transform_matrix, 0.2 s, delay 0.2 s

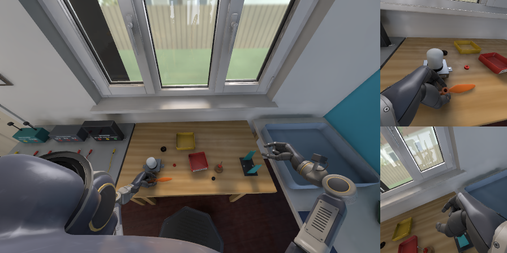R 468 -238 271, 21 79 -57, 97 -26 0, 17, tips 15 24 125, 15 69 125, 6 43 74, -10 40 66, -21 39 60. L 264 281 14, 28 -58 -77, -90 -44 0, 7, tips 16 -30 124, 16 -61 126, 7 -44 72, -10 -40 64, -21 -40 58. Base. Camera 105 20 787, 61 17 -78, 27 -96 0
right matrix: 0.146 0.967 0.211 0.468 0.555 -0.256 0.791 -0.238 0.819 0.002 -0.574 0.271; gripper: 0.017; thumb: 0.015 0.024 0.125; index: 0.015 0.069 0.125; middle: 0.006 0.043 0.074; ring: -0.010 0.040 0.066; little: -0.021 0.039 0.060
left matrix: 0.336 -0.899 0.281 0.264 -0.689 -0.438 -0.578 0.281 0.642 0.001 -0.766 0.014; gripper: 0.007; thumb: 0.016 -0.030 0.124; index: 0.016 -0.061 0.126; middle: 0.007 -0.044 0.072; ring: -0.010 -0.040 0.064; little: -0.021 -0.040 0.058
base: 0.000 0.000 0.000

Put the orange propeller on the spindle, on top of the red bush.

right matrix: 0.146 0.967 0.211 0.468 0.555 -0.256 0.791 -0.237 0.819 0.002 -0.574 0.271; gripper: 0.018; thumb: 0.015 0.023 0.125; middle: 0.007 0.043 0.075; ring: -0.010 0.040 0.067
left matrix: 0.307 -0.906 0.292 0.278 -0.655 -0.424 -0.625 0.260 0.690 0.000 -0.724 0.059; gripper: 0.000; thumb: 0.017 -0.039 0.122; index: 0.017 -0.053 0.123; middle: 0.007 -0.044 0.067; ring: -0.010 -0.040 0.059; little: -0.020 -0.040 0.055
